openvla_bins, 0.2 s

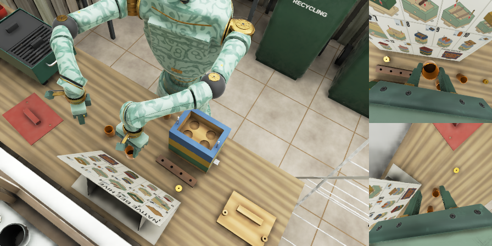R -400 -28 1068, -19 51 84, -33 -84 43, 46. L -202 103 1036, -21 63 75, -81 -55 23, 39. Base. Camera 1175, 7 -46 -88

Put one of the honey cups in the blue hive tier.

128 128 128 128 128 128 106 128 128 128 128 128 128 85 135 136 131
